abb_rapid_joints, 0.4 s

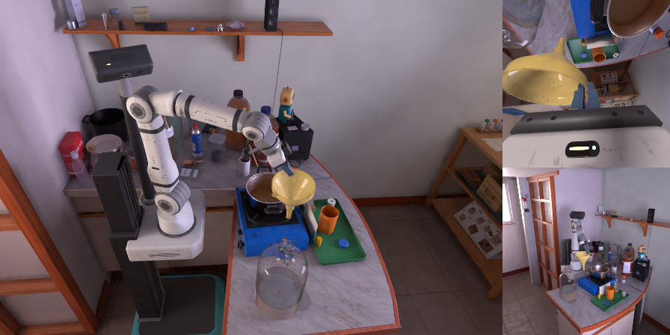R joints 22 -11 107 18 55 -30, 490 -113 1340, 56 5 -83, -3 100 3, 6. Torso joints 553. Base. Camera 275 -935 2037, 8 77 -63, 100 -7 4
MoveAbsJ [22.0,-11.5,107.0,17.9,54.9,-29.9], vmax, fine, tool0;
g_MoveTo 5.6;
Set_torso [553.2];
Set_base [0.0,0.0,0.0];

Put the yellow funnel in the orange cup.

MoveAbsJ [18.6,-2.7,110.5,26.1,45.6,-44.5], vmax, fine, tool0;
g_MoveTo 0.0;
Set_base [-0.1,0.0,0.0];
